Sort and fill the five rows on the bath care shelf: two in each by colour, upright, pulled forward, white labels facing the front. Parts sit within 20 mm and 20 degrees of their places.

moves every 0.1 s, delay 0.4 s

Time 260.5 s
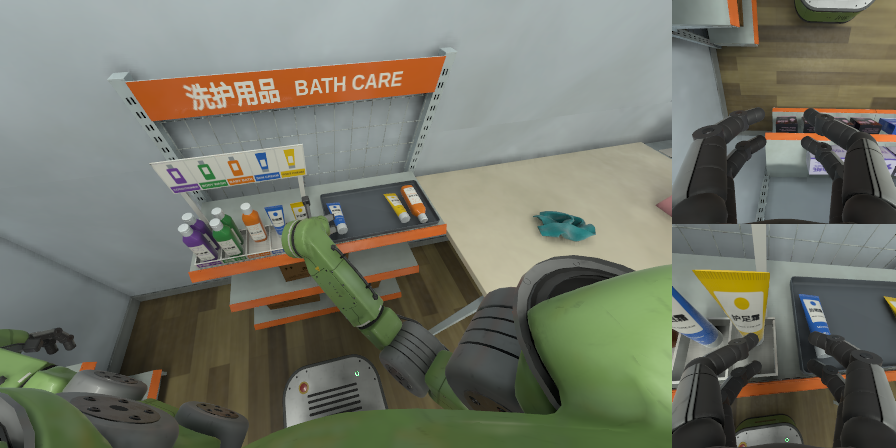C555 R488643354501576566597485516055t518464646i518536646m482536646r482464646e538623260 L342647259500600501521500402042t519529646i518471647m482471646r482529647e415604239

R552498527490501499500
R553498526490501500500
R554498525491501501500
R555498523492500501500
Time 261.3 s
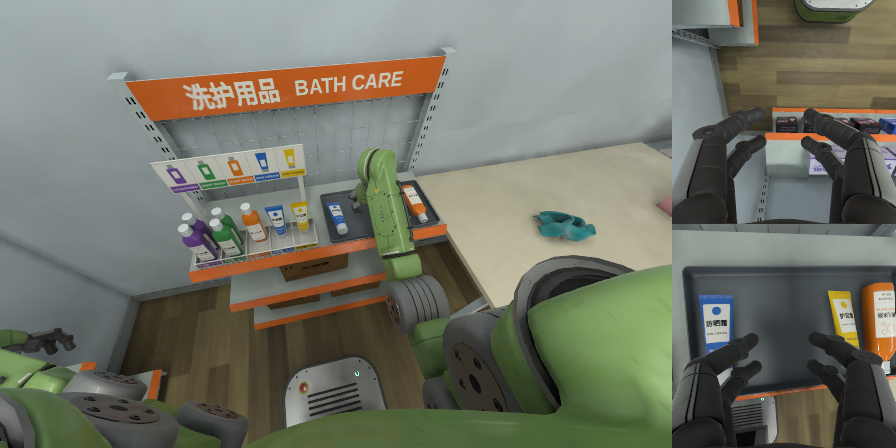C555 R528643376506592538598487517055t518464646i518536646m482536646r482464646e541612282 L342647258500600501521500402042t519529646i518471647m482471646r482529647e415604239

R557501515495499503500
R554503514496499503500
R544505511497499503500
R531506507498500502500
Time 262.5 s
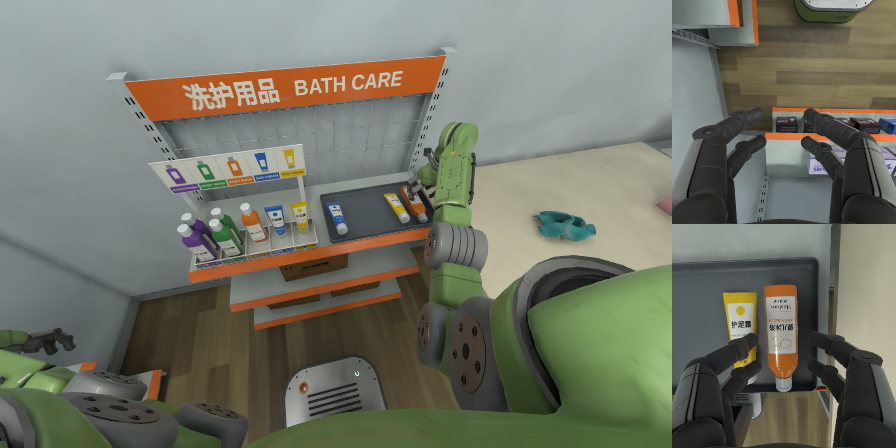C555 R577645391495598520598500521055t518464646i518536646m482536646r482464646e561599305 L342647258500600500521500402042t519529646i518471647m482471646r482529647e414604239

R499500498
hold
hold
R500507499
R501516499
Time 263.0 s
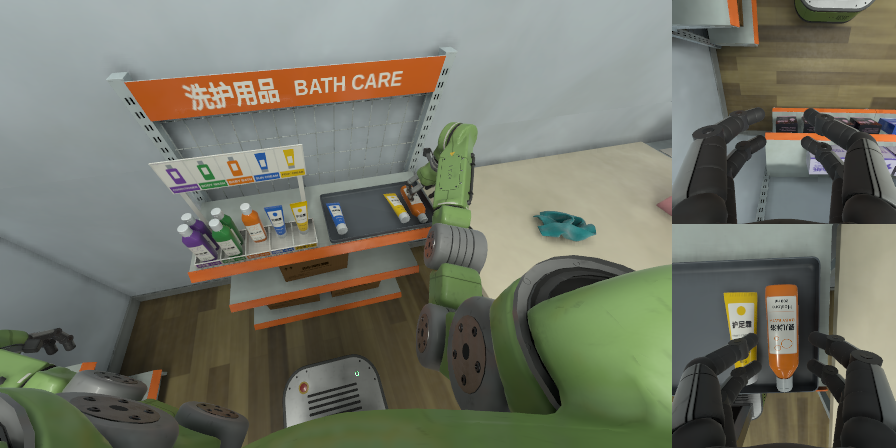C555 R576646391496598520598500521055t518464646i518536646m482536646r482464646e561599305 L342647258500600500521500402042t519529646i518471647m482471646r482529647e414604239

R501524498500499500500
R501526499
R500523499
R501516499
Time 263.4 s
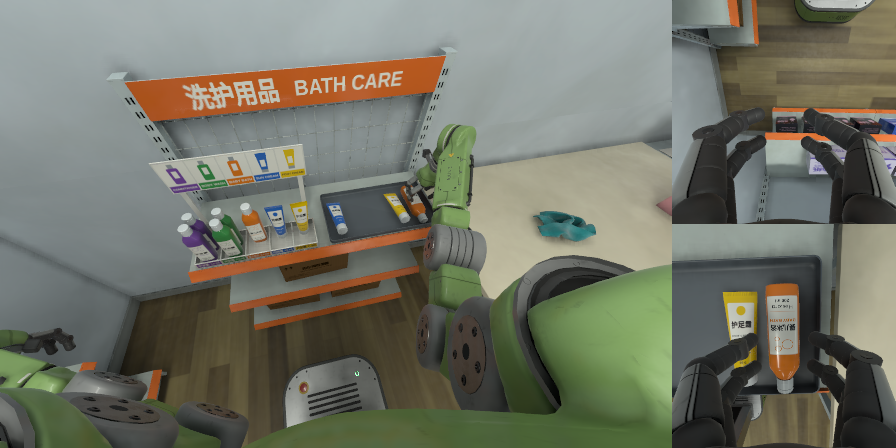C555 R576648391496598520598500521055t518464646i518536646m482536646r482464646e561600305 L342647258500600500521500402042t519529646i518471647m482471646r482529647e414604239

R501509498
hold
R500500499
Rt500503500i500498500m500497500r500503500
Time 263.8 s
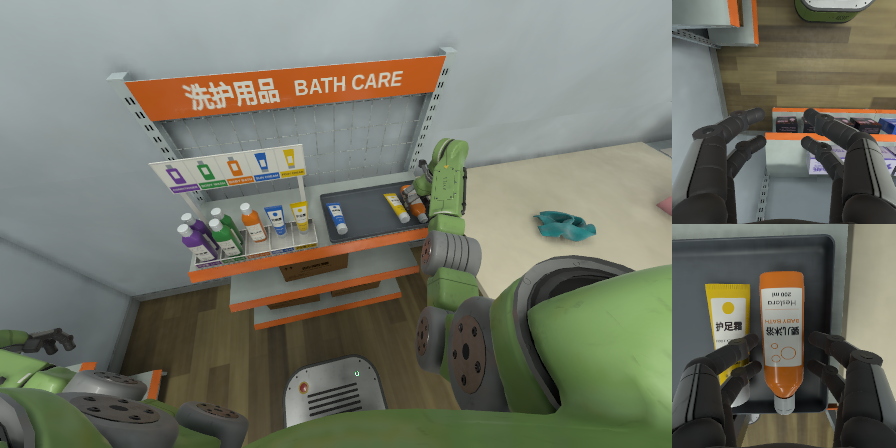C555 R576658391496598520598500522055t518464646i518536646m482536646r482464646e560605304 L342647258500600500521500402042t519529646i518471647m482471646r482529647e414604239

Rt500505500i500495500m500495500r500505500
hold
Rt500505500i500495500m500495500r500505500
Rt500502500i500495500m500495500r500505500
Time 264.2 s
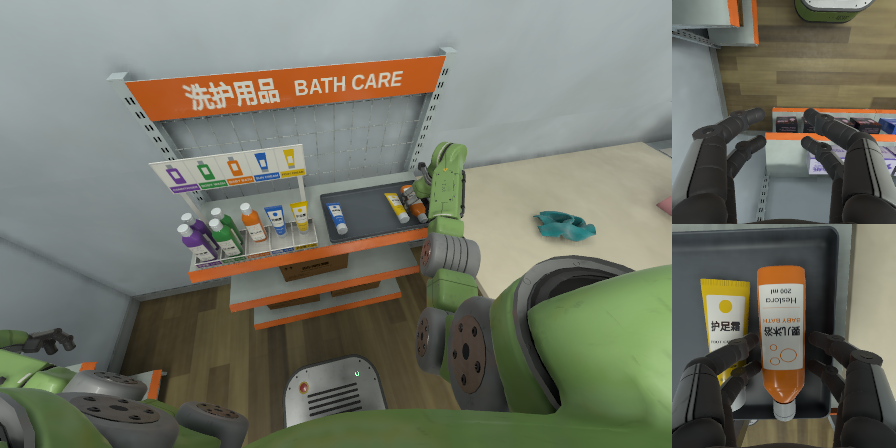C555 R576659391496598520598500522055t518464646i518536646m482536646r482464646e560606303 L342647258500600500521500402042t519529646i518471647m482471646r482529647e414604239

Rt500503499m500496499r500504499
Rt500509498i500486497m500486497r500514497
Rt500516495i500477493m500477493r500523493
R500498499t500518495i500475492m500475492r500525492
R500491499
